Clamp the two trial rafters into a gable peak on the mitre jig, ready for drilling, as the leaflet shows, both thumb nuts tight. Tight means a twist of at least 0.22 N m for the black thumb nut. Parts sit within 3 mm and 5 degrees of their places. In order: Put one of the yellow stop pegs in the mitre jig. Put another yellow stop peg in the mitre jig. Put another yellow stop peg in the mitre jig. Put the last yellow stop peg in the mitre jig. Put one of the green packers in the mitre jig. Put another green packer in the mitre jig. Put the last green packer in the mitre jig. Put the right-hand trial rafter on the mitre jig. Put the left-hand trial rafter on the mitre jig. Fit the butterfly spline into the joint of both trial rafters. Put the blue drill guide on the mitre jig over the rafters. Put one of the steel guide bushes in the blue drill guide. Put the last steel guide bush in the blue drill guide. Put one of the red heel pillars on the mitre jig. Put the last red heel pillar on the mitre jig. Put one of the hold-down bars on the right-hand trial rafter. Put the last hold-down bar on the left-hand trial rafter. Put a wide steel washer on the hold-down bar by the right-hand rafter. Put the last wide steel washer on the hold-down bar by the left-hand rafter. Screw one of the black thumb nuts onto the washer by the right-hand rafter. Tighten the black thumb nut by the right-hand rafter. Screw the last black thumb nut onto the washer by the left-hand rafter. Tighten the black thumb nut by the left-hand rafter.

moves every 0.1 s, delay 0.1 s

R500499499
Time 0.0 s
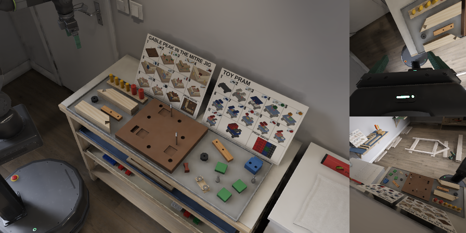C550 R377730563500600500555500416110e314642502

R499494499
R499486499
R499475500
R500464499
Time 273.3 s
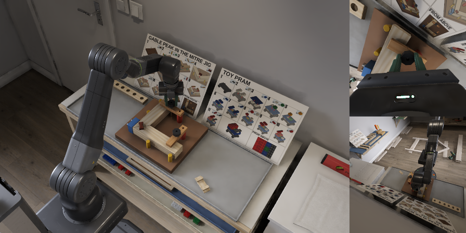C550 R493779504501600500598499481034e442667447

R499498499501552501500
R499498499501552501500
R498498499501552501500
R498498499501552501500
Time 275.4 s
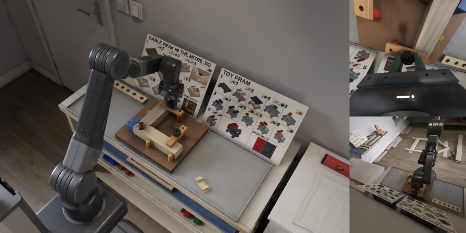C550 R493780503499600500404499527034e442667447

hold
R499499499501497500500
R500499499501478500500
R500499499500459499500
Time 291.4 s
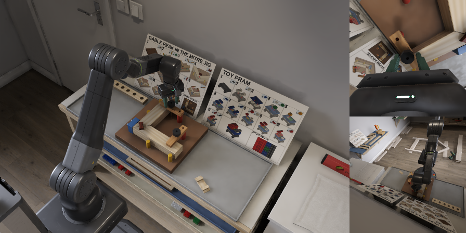C550 R492779504500600501420500440046e442667447

R500499500500448500500
R500499500500448500500
R500499499500448499500
R500500499500448499500
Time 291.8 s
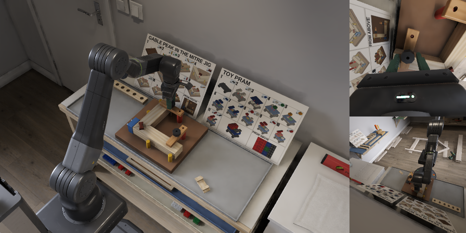C550 R493779504500600500485500401046e442667447

R499499499500448500500
R499499499500448500500
R500499499500448500500
R500499499500448500500
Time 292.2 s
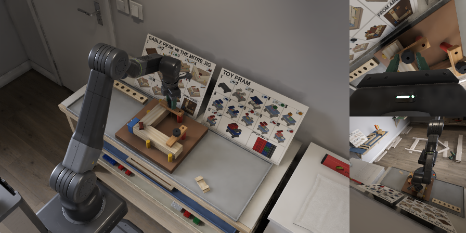C550 R493779504500600500559500420046e442667447

R500499499500448500500
R499499499500448500500
R499500499500448500500
R499500499501448500500
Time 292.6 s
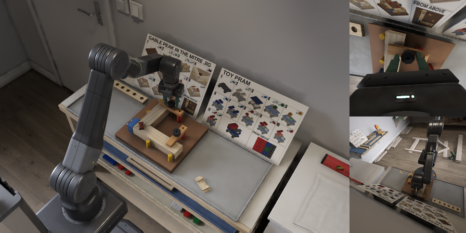C550 R493779504500600500599500485046e442667447

R500499499501448500500
R500499499500448499500
R500499499500448499500
R499499499500448500500
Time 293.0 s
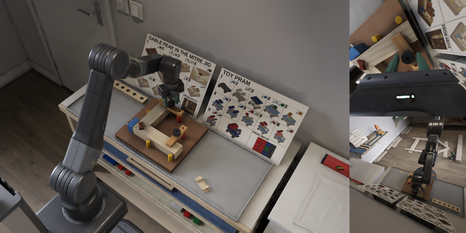C550 R493779504500600500580500559046e442667447

R500499499500448500500
R500499500500448500500
R499499500501448500500
R499500499501448500500
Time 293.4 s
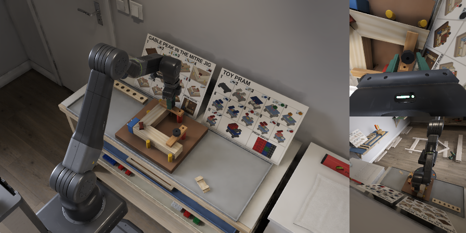C550 R493779504499600500515500599046e442667447

R500500498500448499500
R500499499500460499500
R499499500500480500500
hold
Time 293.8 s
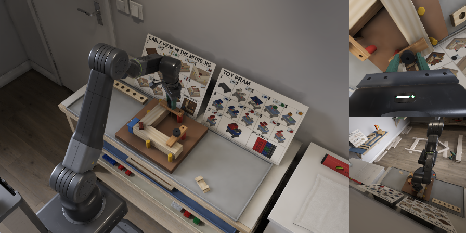C550 R493779504500600500452500588046e442667447

R500499499
R500499499501501500480
hold
R499499499500500500500
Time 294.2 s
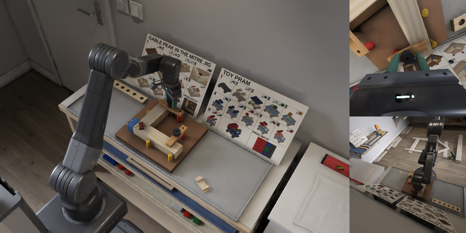C550 R493779504500600501451499587046e442667447

hold
R500499499
hold
R500499500500512500500
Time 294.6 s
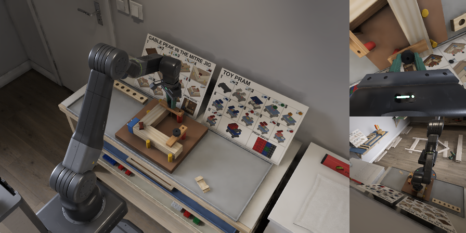C550 R493779504500600500451500587034e442667447

R500499500500534500500
R500499500500549500500
R500499499500554500500
R500499499500555500500
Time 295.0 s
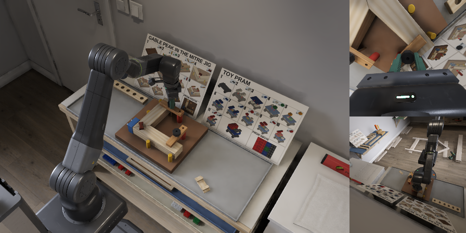C550 R493779504500600500501500600034e442667447

R499499499500555500500
R499499499500554500500
R499499499500554501500
R499499499500554501500
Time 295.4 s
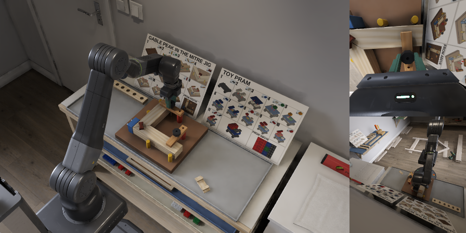C550 R493779504500600500574500567034e442667447

R499499499500554501500
R499499499500554501500
R499499499500555501500
R499499499500555501500
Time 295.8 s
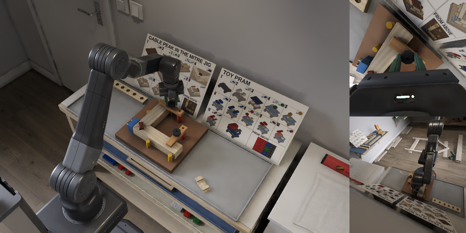C550 R493779504500600500600500492034e442667447

R499499499500554501500
R499499499500554501500
R499499499501554501500
R499499499501554501500
